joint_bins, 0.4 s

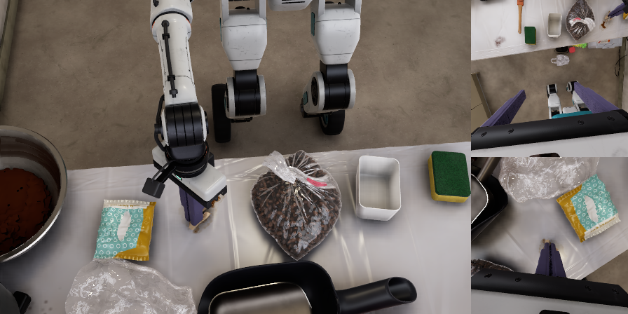R joints 72 11 -39 24 39 -84 51, 672 -285 17, 10 -1 -99, -73 -68 -7, 3. L joints 135 31 -101 94 -50 100 -117, 392 126 370, 0 0 -100, 0 -100 0, 128. Torso joints 306. Camera 1117 -248 958, -51 5 -86, 8 100 0

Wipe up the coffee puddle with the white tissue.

134 135 131 151 128 105 135 11 128 128 128 128 128 128 128 255 128
